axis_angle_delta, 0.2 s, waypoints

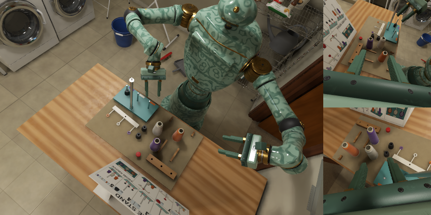R 538 -22 231, 39 53 -75, 79 -62 -2, 46. L 532 355 338, 28 -77 -57, -94 -34 0, 50. Base. Camera 919 269 994, -42 -24 -88, -71 69 15

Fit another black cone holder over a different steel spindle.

right position: 2.3 2.9 -4.9; rotation: -0.42 0.25 -0.87 5.2
left position: 0.0 0.0 0.0; rotation: -0.94 -0.17 -0.29 0.1
base: 0.0 0.0 0.0
